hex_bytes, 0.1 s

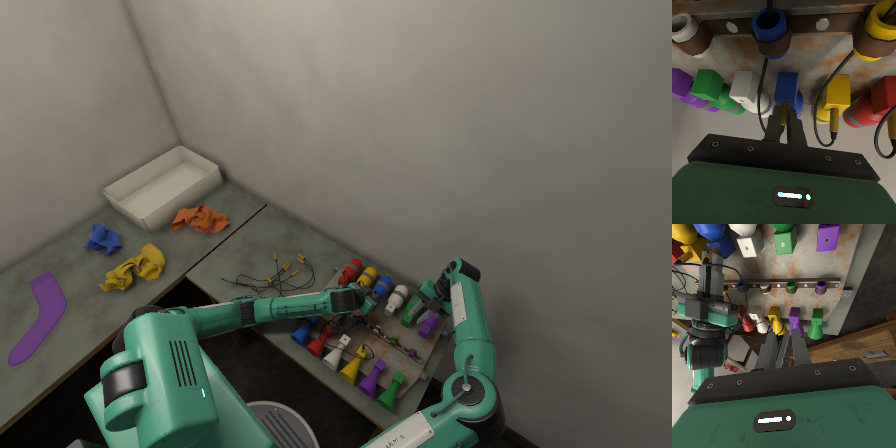R 263 949 446, -49 85 -20, 78 32 -54, 22. L 153 1079 586, 56 69 46, -64 1 77, 10. Base. Camera 1145, 1 76 66, 100 -1 0

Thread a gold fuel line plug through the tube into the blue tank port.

800800800800800800CCF7EE8007EE800800800FFF800800800
